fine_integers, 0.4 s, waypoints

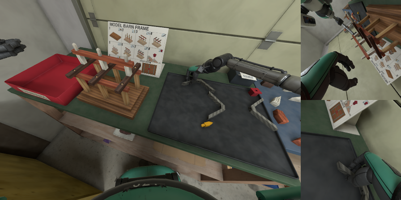R 605 -303 22, 0 0 -100, 92 39 0, 9, tips 16 36 125, 21 61 127, 3 59 126, -10 40 66, -21 39 59. L 537 421 298, 87 -50 -1, 50 87 1, 27, tips 15 -26 125, 24 -68 126, 6 -68 125, -10 -40 67, -22 -39 59. Base. Camera 135 -7 448, 62 -6 -78, -9 -100 1
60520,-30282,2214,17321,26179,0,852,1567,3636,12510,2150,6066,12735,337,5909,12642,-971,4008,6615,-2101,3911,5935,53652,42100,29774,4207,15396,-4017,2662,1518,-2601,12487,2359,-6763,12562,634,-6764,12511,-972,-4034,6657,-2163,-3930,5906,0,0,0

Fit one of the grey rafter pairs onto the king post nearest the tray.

60550,-30276,2882,17321,26176,-10,0,1388,5187,11938,2056,5149,12507,389,5271,12362,-976,4007,6627,-2162,3883,5940,53665,42113,29762,4208,15397,-4017,3505,1518,-2001,12387,2359,-7363,12462,634,-7364,12511,-973,-4038,6670,-2145,-3930,5908,-6,-12,-3
